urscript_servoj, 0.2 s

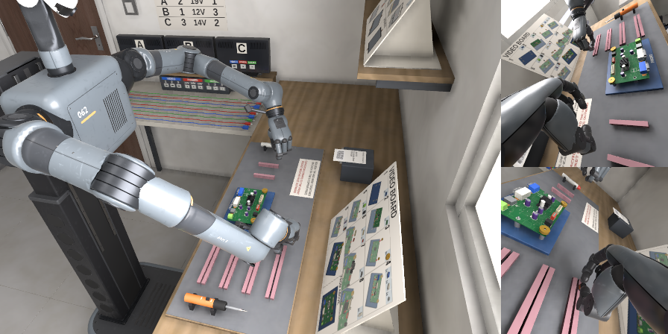R joints 86 33 -132 65 15 28 76, 619 -37 842, 0 0 -100, 24 97 0, 0, tips 17 33 107, 25 55 109, 6 44 71, -13 40 63. L joints 20 75 -31 105 95 -51 -37, 537 312 913, 0 -1 -100, -55 83 0, 16, tips 17 -23 108, 26 -69 109, 6 -44 75, -13 -40 66. Torso joints 711. Base. Camera 752 -691 1653, -24 75 -61, 96 26 -6
servoj([1.5061, 0.5674, -2.3063, 1.1305, 0.2547, 0.4875, 1.3322]) # right
rq_move(255) # right
set_thumb([0.017, 0.033, 0.107]) # right
set_index([0.025, 0.055, 0.109]) # right
set_middle([0.006, 0.044, 0.071]) # right
set_ring([-0.013, 0.040, 0.063]) # right
servoj([0.3454, 1.3008, -0.5426, 1.8323, 1.6640, -0.8897, -0.6442]) # left
rq_move(211) # left
set_thumb([0.017, -0.023, 0.108]) # left
set_index([0.026, -0.069, 0.109]) # left
set_middle([0.006, -0.044, 0.075]) # left
set_ring([-0.013, -0.040, 0.066]) # left
set_torso([0.711])
set_base([0.000, 0.000, 0.0000])

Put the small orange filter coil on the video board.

servoj([1.5974, 0.6066, -2.2999, 1.2744, 0.2194, 0.4225, 1.3983]) # right
set_thumb([0.018, 0.037, 0.106]) # right
set_index([0.025, 0.051, 0.107]) # right
set_middle([0.006, 0.044, 0.068]) # right
set_ring([-0.013, 0.041, 0.061]) # right
servoj([0.3441, 1.3005, -0.5414, 1.8308, 1.6654, -0.8898, -0.6469]) # left
rq_move(212) # left
set_thumb([0.017, -0.024, 0.107]) # left
set_middle([0.006, -0.044, 0.074]) # left
set_base([0.000, 0.000, 0.0002])
